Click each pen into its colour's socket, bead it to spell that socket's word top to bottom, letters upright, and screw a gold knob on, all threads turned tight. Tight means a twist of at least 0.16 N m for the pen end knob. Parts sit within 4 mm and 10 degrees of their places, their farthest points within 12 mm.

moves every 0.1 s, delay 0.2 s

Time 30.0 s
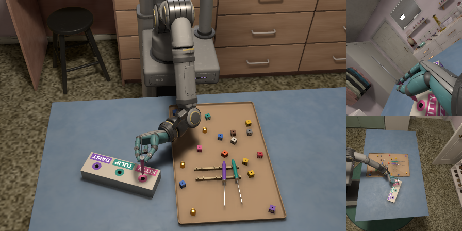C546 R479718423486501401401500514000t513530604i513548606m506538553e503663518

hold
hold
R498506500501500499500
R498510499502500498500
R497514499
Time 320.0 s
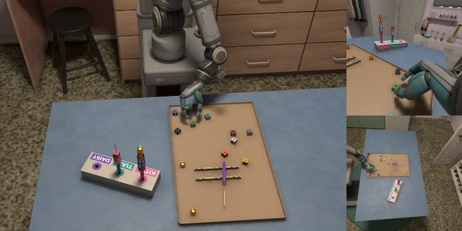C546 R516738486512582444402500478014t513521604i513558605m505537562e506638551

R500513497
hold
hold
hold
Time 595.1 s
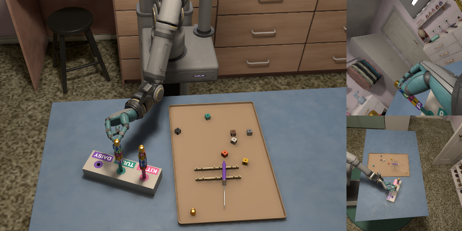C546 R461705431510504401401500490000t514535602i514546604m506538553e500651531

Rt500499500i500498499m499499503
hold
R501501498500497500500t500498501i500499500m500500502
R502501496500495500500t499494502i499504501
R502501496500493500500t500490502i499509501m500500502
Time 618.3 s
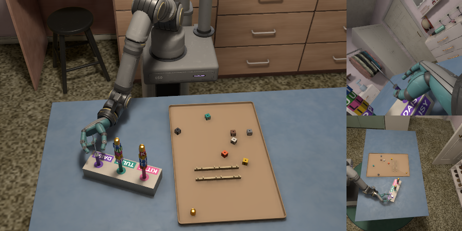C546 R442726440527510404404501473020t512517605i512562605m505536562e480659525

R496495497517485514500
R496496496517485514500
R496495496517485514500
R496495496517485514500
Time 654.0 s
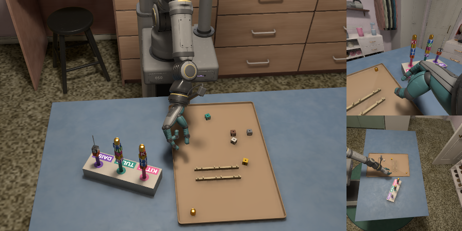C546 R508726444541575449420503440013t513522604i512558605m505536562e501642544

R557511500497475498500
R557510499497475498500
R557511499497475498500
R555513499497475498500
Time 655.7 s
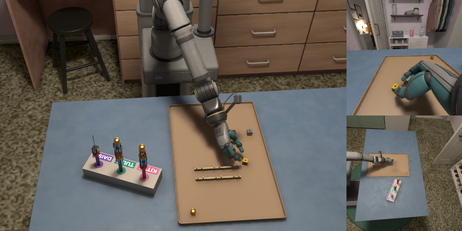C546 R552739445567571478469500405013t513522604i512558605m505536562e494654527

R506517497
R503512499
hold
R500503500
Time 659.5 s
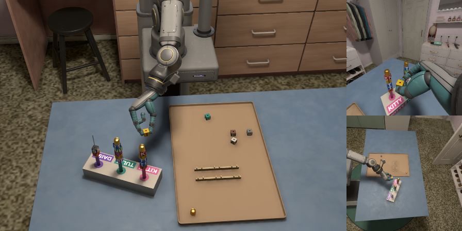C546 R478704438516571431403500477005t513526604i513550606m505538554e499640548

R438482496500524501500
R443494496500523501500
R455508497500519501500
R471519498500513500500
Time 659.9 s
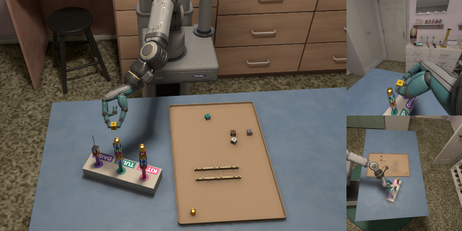C546 R457696436497571429400500505005t513526604i513550606m505538554e496642543

R485520499500507500500
R494515500
hold
hold
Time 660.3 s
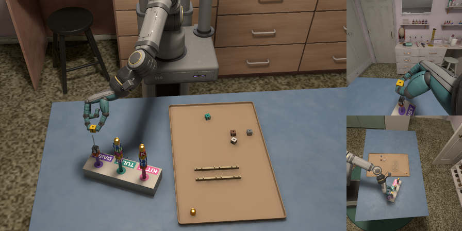C546 R445699435485571431402500522005t513526604i513550606m505538554e495646537

hold
hold
R500503500500502500500
R499504500500503500500
R499505500500504500500
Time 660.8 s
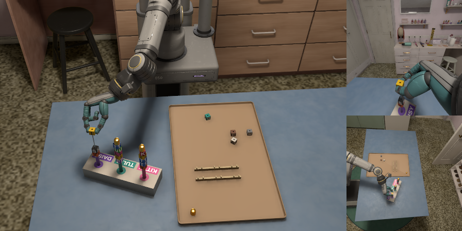C546 R445701435484571431403500522005t513526604i513550606m505538554e495647536

R499505500500504500500
R499505500500504500500
R499506501500504500500
R499510500
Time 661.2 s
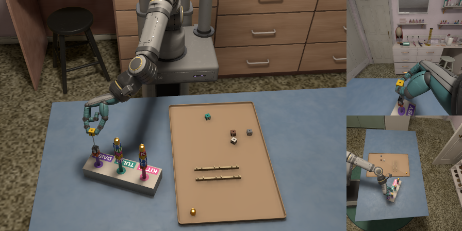C546 R445702435482571432403500526005t513526604i513550606m505538554e495647535

R499514500
R499523500t500508499i501493498
R500530500t500507499i501494498
R500534501m500500501
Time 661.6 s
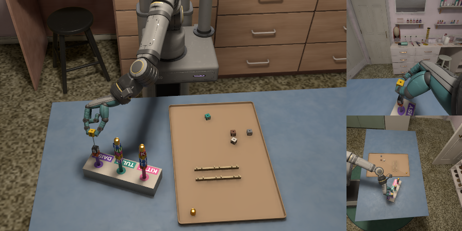C546 R444704435479571433404500529005t513526604i513550606m505538554e496649533

R500532501
R500524500
hold
hold
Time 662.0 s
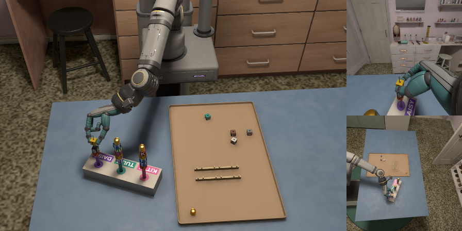C546 R444713435479571433404500529005t513526605i513550606m505538555e497651530

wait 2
Rt500503499i500497499
Rt499500500i500499500
Rt500499500i500501500
Rt500498500i500502500
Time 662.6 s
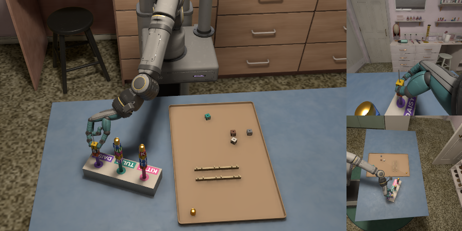C546 R444716435479571433404500529008t513524605i513551606m505538555e497652529

Rt500498500i500502500
R499501500t500497500i500503500
Rt500496500i500506500m500499502
Rt500498500m500499504
Rm500501503
Rm500501503
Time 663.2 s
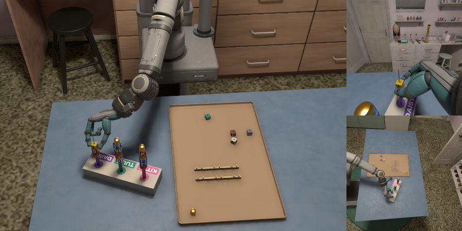C546 R444716435479571433404500529013t513521605i513556606m505537556e497652529

Rm500500502
Rm500500502
R502499504
R507496511m500500502
R517495519
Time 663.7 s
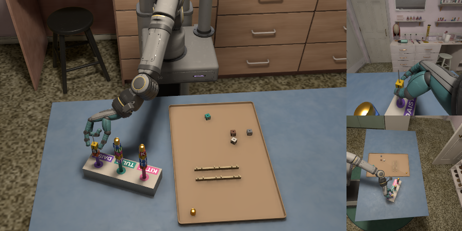C546 R444716435479571433404500529015t513521605i513558606m506537560e497652529

R531495526501501500500
R544499527502501499500m500499501
R556504525503501499500
R563509521503501499500
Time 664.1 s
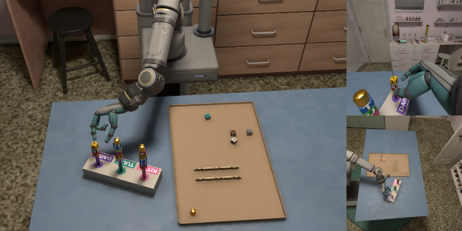C546 R450714441479571433404500530014t513521605i513558606m506537562e499649534

R567512518503501499500
R567513517503501499500
R567514517503501499500
R567513516503501498500e521502505
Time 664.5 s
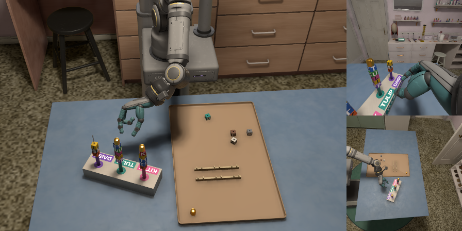C546 R470716448479573435405500531014t513521605i513558606m506536562e504645539

R568513516504501498500
R568513516
R568514516504501499500
R568514516503501499500
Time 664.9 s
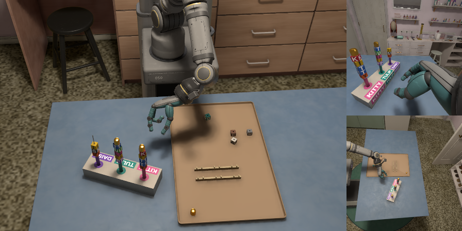C546 R491720454480576438405500531014t513521605i513558606m506536562e510646541

R568514516503501499500
R568513516503501499500
R567513517503501498500
R567513517504501498500
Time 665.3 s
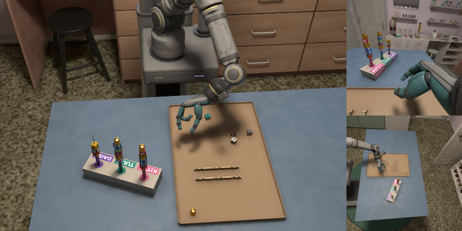C546 R513724460479578441405500532014t513521605i513558606m506536562e517649540

R567514517
R565516516503501499500
R561518515503501499500
R549520512
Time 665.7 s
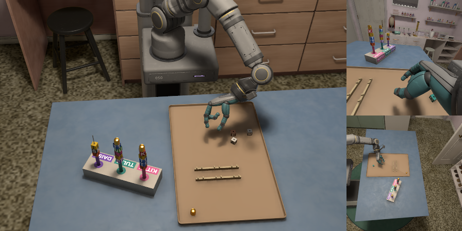C546 R534728465480580444406500533014t513521605i513558606m506536562e525655538

R535522509502501499500e520522498
R521519505501500499500e514515500
R510513502
hold
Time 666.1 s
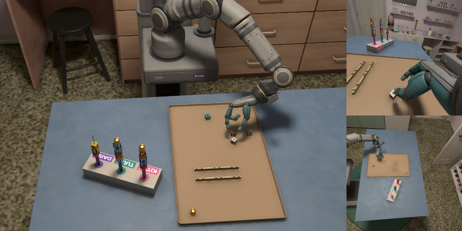C546 R550735470480582446406500535014t513521605i513558606m506536562e535665536

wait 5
R498501500
hold
hold
hold
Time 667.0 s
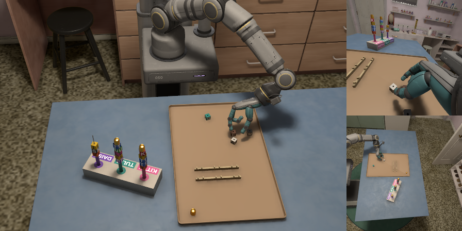C546 R551736470480582446406500534014t513521605i513558606m506536562e535666537

hold
R498505495
R496509491
R495515488
R495518488500499500500
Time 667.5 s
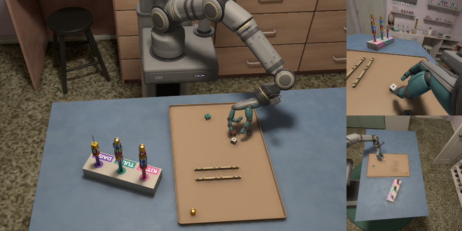C546 R551737469480582446406500534014t513521605i513558606m506536562e535666536

R496519490
R497518494
R498513497
hold
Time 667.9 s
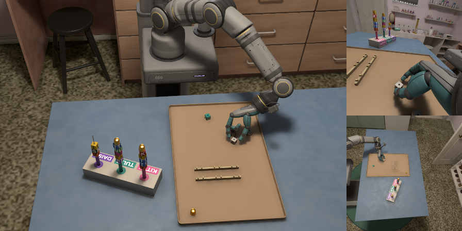C546 R550742466480582446406500534014t513521605i513558606m506536562e536670534

hold
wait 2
Rt500506500i500494500
hold
Rt500506500i500493500
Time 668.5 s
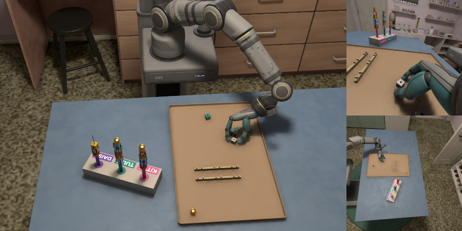C546 R550744465481582446406500534014t513521605i513558606m506536562e536672533

Rt499506500i500493500
Rt500501499i500497499
Rt500506498i501493498m500500499
Rt501512496i502489496m500500497
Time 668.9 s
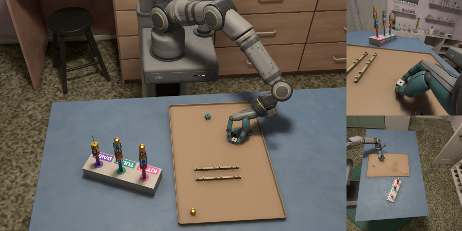C546 R550744465481582446406500534006t513526605i513552606m506536562e536672533

Rt501515495i502486495
Rm500500497
Rt501514496i502486495m500500497
R499495499
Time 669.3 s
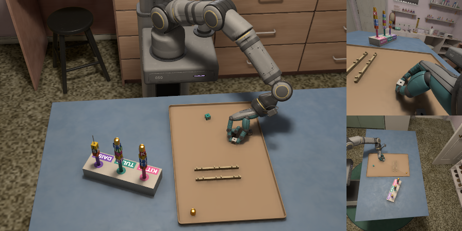C546 R550744465481582446406500534004t513527604i513550606m506537560e536672533

R497486499m500500497
R489475497
R476465494500499500500
R461462489t502514495m500500498
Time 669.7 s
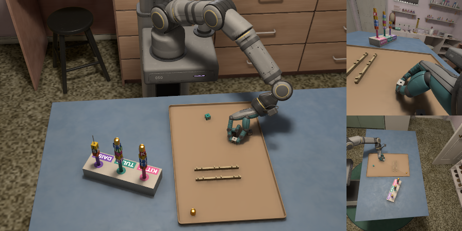C546 R550743465481582446406500533004t513527605i513550606m506537557e536671533

R448464486500498500500
R439469484500498500500
R434473483500497500500m500501498
R432475482500497500500e469471510
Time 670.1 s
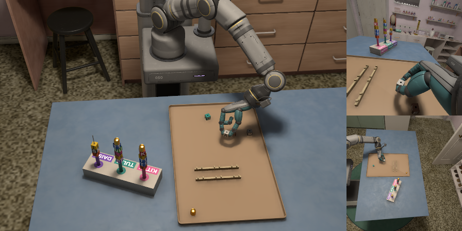C546 R540732462481582446405500532004t513528604i513551606m506537555e529661535

R431476482500497500500e471475510
R431476482
R431476482501498500500
R430476482500498500500
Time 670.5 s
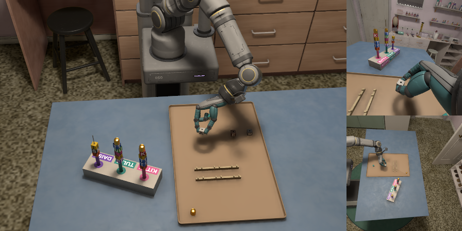C546 R519723456483582445404500529004t513528604i513551606m506538553e519652537

R431477482500497500500
R431476482500497501500
R431476482500497501500
R431476483500497501500
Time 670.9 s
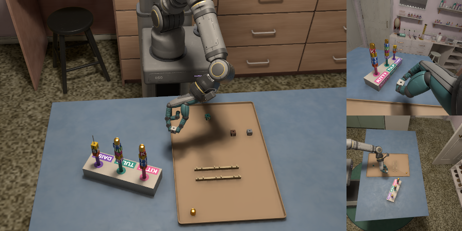C546 R498715450485582445404500527004t513528604i513551606m506538553e510647539

R431476483
R431476482500497500500
R431476482
R432478482500497500500
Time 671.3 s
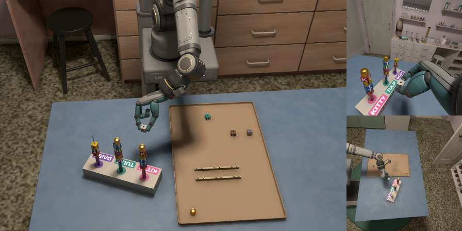C546 R477707444486582445403500524004t513528604i513551606m506538553e503645539

R435482483
R444490486499498500500
R457500489499498500500
R473507493
